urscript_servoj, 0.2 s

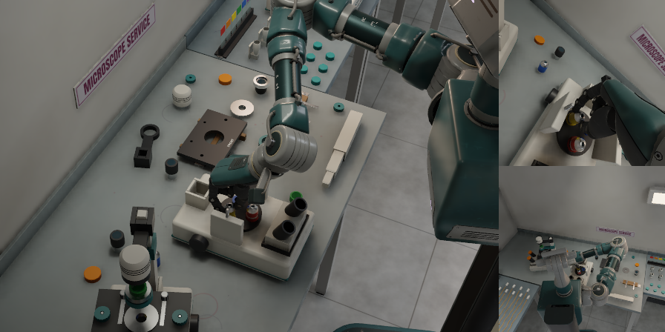R joints 97 28 -109 125 54 -91 118, 455 -24 104, -2 -1 -100, 95 -30 -1, 0, tips 3 36 123, 27 56 124, 7 45 69, -10 42 62, -22 40 56. Torso joints 639. Base. Camera 385 862 1186, 3 -68 -73, -99 -9 5
servoj([1.6966, 0.4941, -1.8996, 2.1880, 0.9399, -1.5940, 2.0633])
rq_move(255)
set_thumb([0.003, 0.036, 0.123])
set_index([0.027, 0.056, 0.124])
set_middle([0.007, 0.045, 0.069])
set_ring([-0.010, 0.042, 0.062])
set_little([-0.022, 0.040, 0.056])
set_torso([0.639])
set_base([0.000, 0.000, 0.0000])

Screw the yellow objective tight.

servoj([1.6966, 0.4938, -1.8994, 2.1865, 0.9403, -1.5940, 2.0624])
set_thumb([0.017, 0.047, 0.122])
set_index([0.022, 0.045, 0.120])
set_middle([0.007, 0.045, 0.068])
set_little([-0.021, 0.040, 0.056])
